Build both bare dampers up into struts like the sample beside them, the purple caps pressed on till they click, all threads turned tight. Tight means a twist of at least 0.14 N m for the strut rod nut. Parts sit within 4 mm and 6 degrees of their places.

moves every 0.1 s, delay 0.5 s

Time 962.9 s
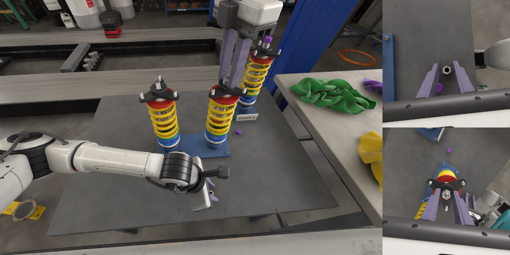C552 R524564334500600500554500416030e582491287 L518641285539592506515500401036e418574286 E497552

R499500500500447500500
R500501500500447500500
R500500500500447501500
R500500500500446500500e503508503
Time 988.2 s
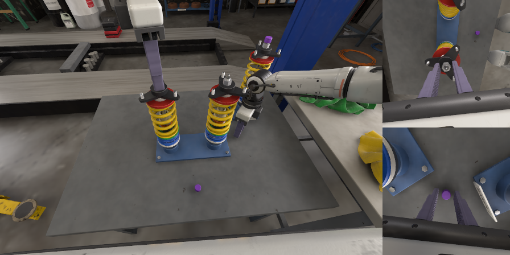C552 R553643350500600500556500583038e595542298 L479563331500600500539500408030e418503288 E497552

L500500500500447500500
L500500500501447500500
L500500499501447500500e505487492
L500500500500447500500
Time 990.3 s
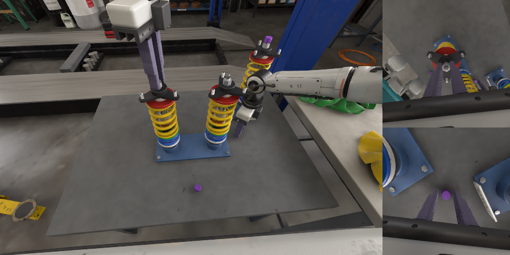C552 R553642350500600500556500583038e595542298 L479563331500600500538500593018e423490281 E497552

L500500500500553500500
L500500500500553500500e498508505
L500500500500553500500
L500500500500553500500
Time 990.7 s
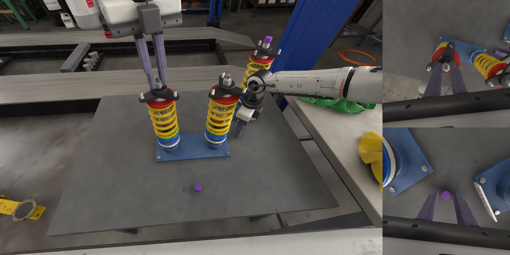C552 R553642350500600500556500583038e595542298 L479563330500600500592500539018e420494283 E497552

L500500500500554501500
L500500500500554501500
L500500500500553500500
L500500500500553500500e500506503
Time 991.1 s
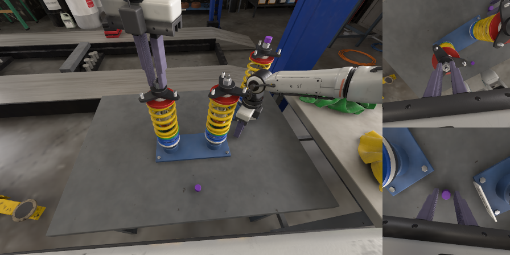C552 R553642350500600500556500583038e595542297 L479563330500600500592500460018e418499286 E497552

L501500500500554500500
L501500500500554500500
L500500500500553500500
L500500500500553500500
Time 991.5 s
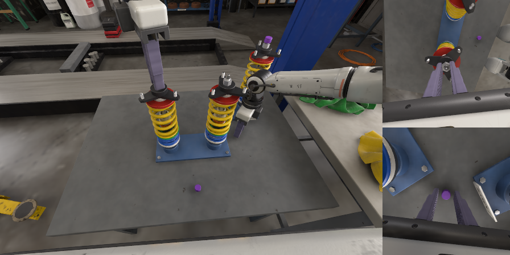C552 R553643350500600500556500583038e595542298 L479563330500600500534500406018e417504288 E497552

L500500500500553501500
L500500499500554501500e501504502
L500500499500554500500
L500500499499553500500
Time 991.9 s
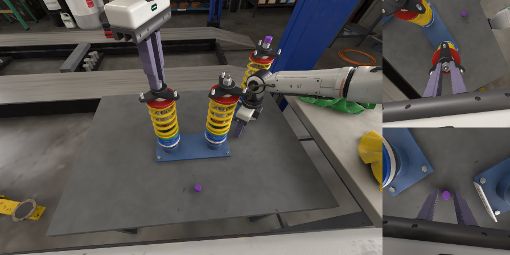C552 R553642350500600500556500583038e595542298 L479563331500600500456500410018e417507289 E497552

L500500499500553501500
L500500499500554500500
L500500499500550500500
L500499499500531500500
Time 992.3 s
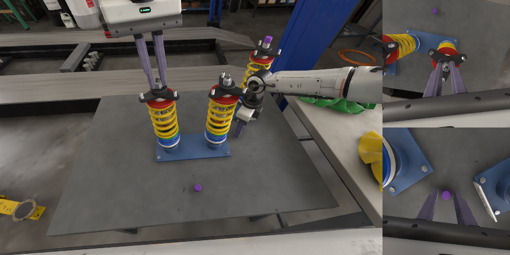C552 R553642350500600500556500583038e595542297 L479563331500600500405500469018e416511291 E497552

L500499499500511501500
hold
hold
L500499500500499500512
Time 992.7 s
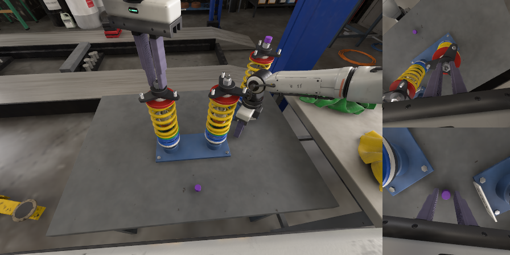C552 R553643350500600500556500583038e595542297 L479564331500600500412500548018e417514292 E497552

hold
hold
L500499499500496500500
L500500499500478500500e500494498
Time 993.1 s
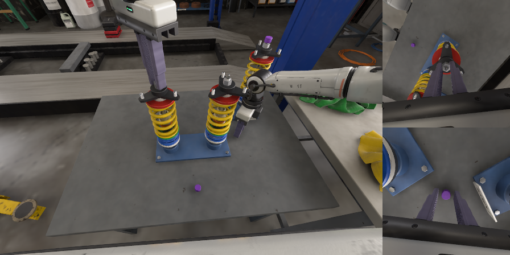C552 R553643350500600500556500583038e595542297 L479564330500600500429500570018e417515292 E497552

L500501500500458500500
L500500501500449500500
L500500500500447500500
L500500500500446500500
L500500500500446499500
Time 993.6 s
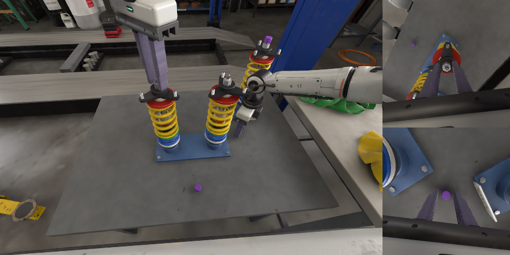C552 R553642350500600500556500583038e595542298 L479563330500600500424500565030e417515292 E497552

L500500500500447499500e498491496
L499500500500447500500
L500499500500447500500
L501500500500447500500
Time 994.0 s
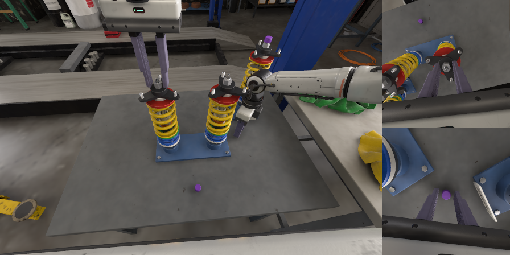C552 R553642350500600500556500583038e595542298 L479563330499600500400499494030e417512291 E497552

L500500500500446500500
L500500500500446500500e500490495
L500500500500447500500
L500500500501447500500
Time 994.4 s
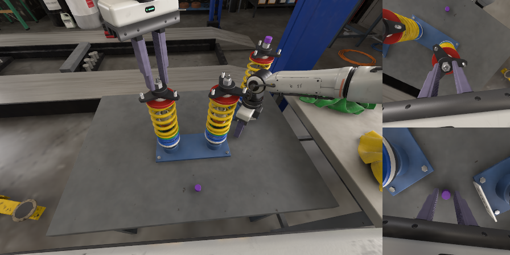C552 R553642350500600500556500583038e595542298 L479563331500600500435500424030e417509290 E497552

L500500500501447500500
L500499500500447499500
L500500500500447499500e502489495
L500500500500446500500
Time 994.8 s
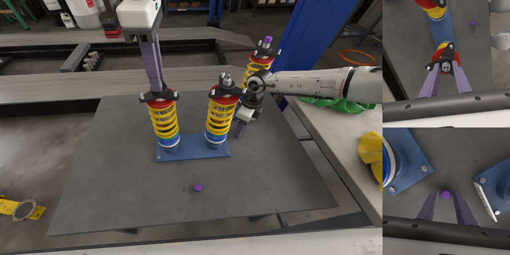C552 R553642350500600500556500583038e595542298 L479563331500600500510500400030e417505289 E497552

L500500500500446500500
L500500500500447500500
L500500500500447500500
L500500500500447500500e506487493
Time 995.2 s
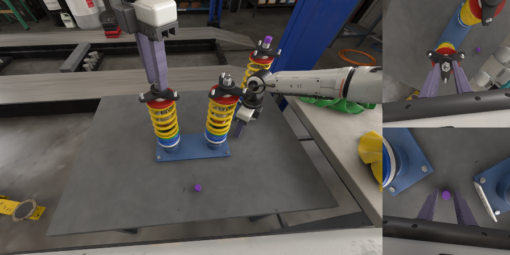C552 R553643350500600500556500583038e595542298 L479563330500600500578500438030e418502287 E497552

L500500500500447500500
L500499500500447500500
L500500500500447500500
L500500500500450500500
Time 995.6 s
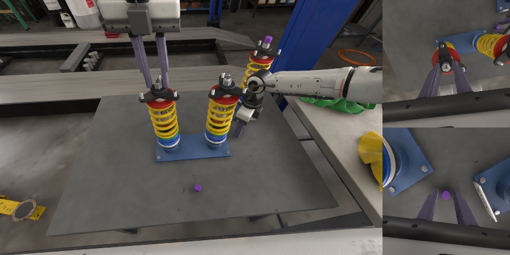C552 R553643350500600500556500583038e595542298 L479564330500600500599500514030e419497285 E497552

L500500500500469500500
L500500500500489500500
hold
hold
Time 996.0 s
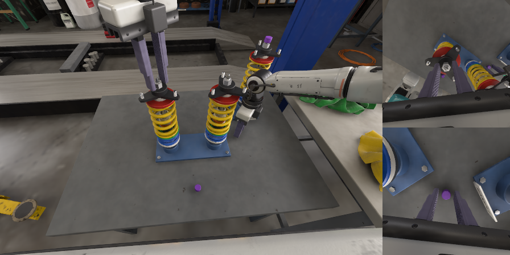C552 R553642350500600500556500583038e595542298 L479563330500600500559500581030e421492282 E497552

L500500500500501500479
hold
hold
L500500500500503500500
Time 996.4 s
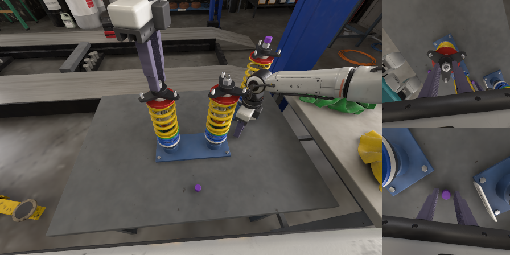C552 R553642350500600500556500583038e595542298 L479563331500600500524500597030e423489280 E497552

L500500500500522500500
L500500500500542500500
L500500500500552500500
L500500500500553501500e496509506
L500500500500553500500
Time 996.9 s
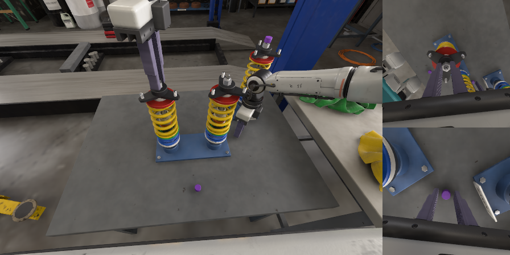C552 R553642350500600500556500583038e595542298 L479563331500600500525500597019e423489280 E497552

L500500500500554500500
L500500500500554500500
L500500500500553500500
L500500500500553500500e498508504
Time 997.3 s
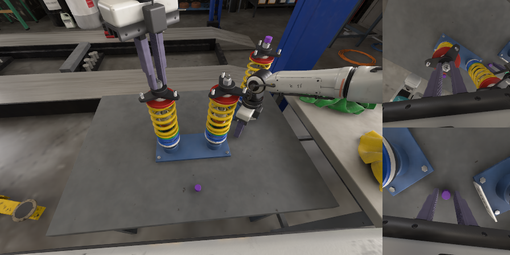C552 R553642350500600500556500583038e595542298 L479563330500600500577500564018e421493282 E497552

L500500500500553500500
L500500500500553500500
L500500500500554500500
L500500500500554500500
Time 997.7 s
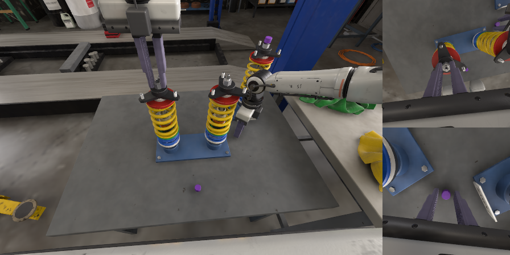C552 R553643350500600500556500583038e595542298 L479564330500600500599500488018e419498285 E497552

L500500500500553500500
L500500500500553500500e500506503
L500500500500554501500
L500500500500554501500
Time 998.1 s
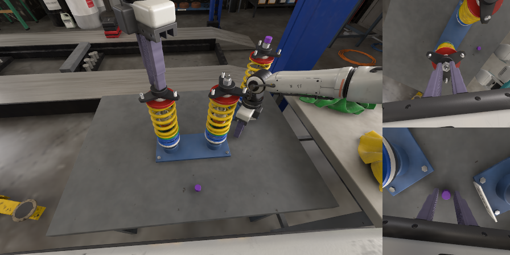C552 R553643350500600500556500583038e595542298 L479564330500600500561500421018e417502287 E497552

L500500500500553500500
L500500500500553500500
L500500500500553500500
L500500499500554500500e501503502
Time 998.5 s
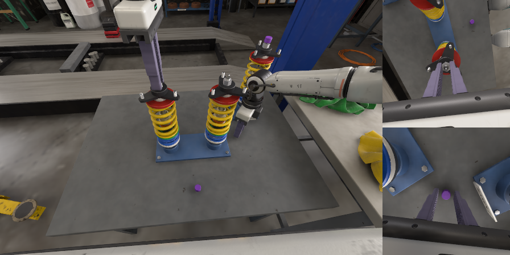C552 R553643350500600500556500583038e595542298 L479564331500600500485500401018e417506289 E497552

L500500499500554500500
L500500499500553500500
L500500499500553501500
L500500499500554501500
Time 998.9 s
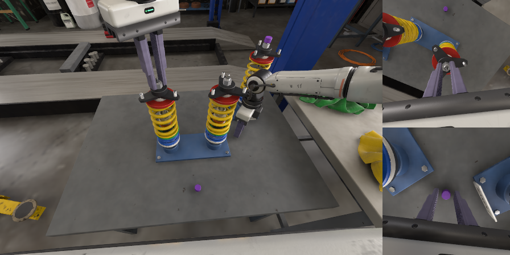C552 R553642350500600500556500583038e595542298 L479564331500600500418500443018e416510290 E497552

L500500500500550500500
L500500500500531500500
L500500500500511500500
hold
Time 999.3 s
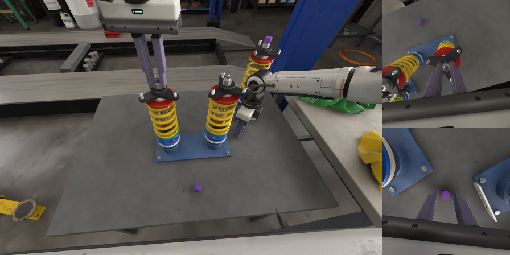C552 R553643350500600500556500583038e595542297 L479564331500600500402500519018e416512291 E497552

hold
L500500499500499500512
hold
hold
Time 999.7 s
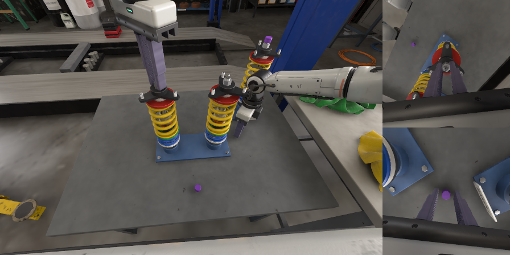C552 R553642350500600500556500583038e595542298 L479564331500600500429500570018e417515292 E497552

L500500500500497500500
L500500500500480500500
L500500500500460500500
L500500500500451500500e500491497
L500499500500450500500
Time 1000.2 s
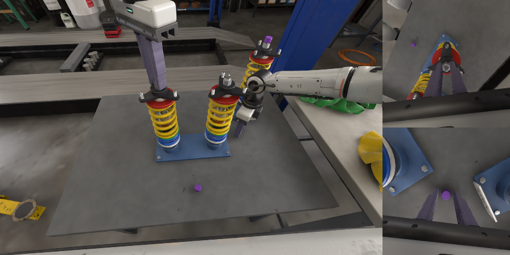C552 R553643350500600500556500583038e595542297 L479564330500600500428500570018e417515292 E497552

L500499500500450500500
L500500500500449500500
L500500500500449500500
L500500500500450500500
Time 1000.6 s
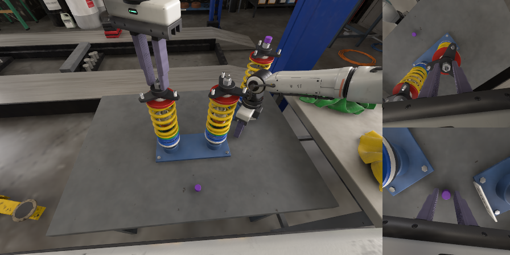C552 R553642350500600500556500583038e595542298 L479564331500600500407500536030e417514292 E497552

L500500500500450499500e500491497
L500500500500450499500
L500500500500449500500
L500500500500449500500
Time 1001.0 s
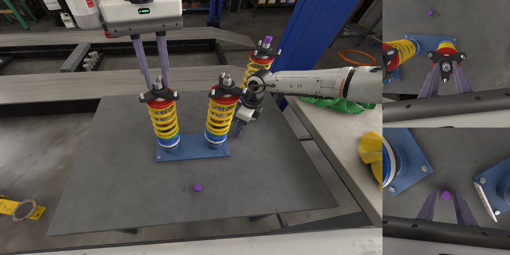C552 R553642350500600500556500583038e595542298 L479564331499600500408500462030e417511291 E497552

L500500500500450500500
L500500500500450500500
L500500500500450500500e501489495
L500500500500450500500
